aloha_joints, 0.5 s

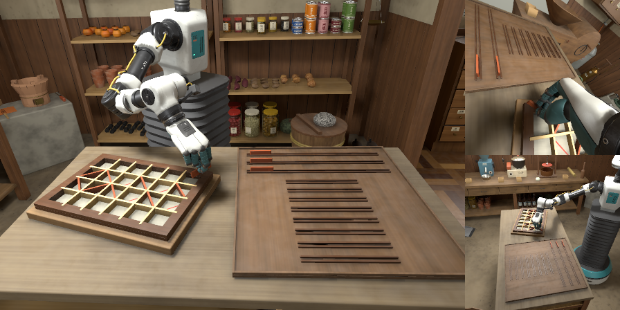R joints 27 59 89 58 -77 13, 512 -541 74, 0 13 -99, 98 -19 -3, 0, tips 15 39 125, 21 55 125, 5 54 124, -9 38 59, -21 38 55. Torso joints 305. Base. Camera 1007 -1104 531, -49 71 -50, 83 56 -3
[0.468, 1.032, 1.559, 1.018, -1.337, 0.226, 0.00, 0.015, 0.039, 0.125, 0.021, 0.055, 0.125, 0.005, 0.054, 0.124, -0.009, 0.038, 0.059, -0.021, 0.038, 0.055, 0.305, 0.000, 0.000, 0.000]

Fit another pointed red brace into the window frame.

[0.475, 1.028, 1.557, 1.014, -1.345, 0.224, 0.00, 0.016, 0.053, 0.120, 0.020, 0.048, 0.122, 0.005, 0.049, 0.121, -0.010, 0.038, 0.059, -0.020, 0.038, 0.055, 0.305, -0.002, 0.000, -0.180]
